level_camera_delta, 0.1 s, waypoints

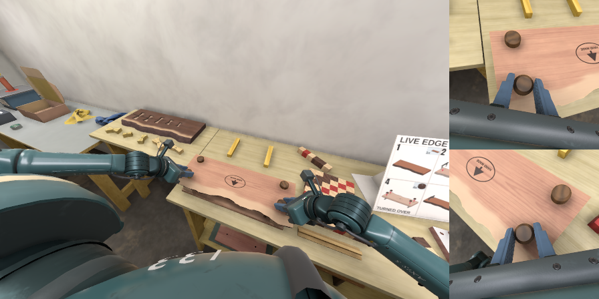R 195 469 258, -30 79 53, 87 0 49, 32. L -150 466 396, 48 73 49, 72 0 -70, 32. Base. Camera 576, 0 66 75, 100 0 0

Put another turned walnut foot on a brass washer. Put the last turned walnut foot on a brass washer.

R499505500500502500496 L502502503500500500495 B500500500
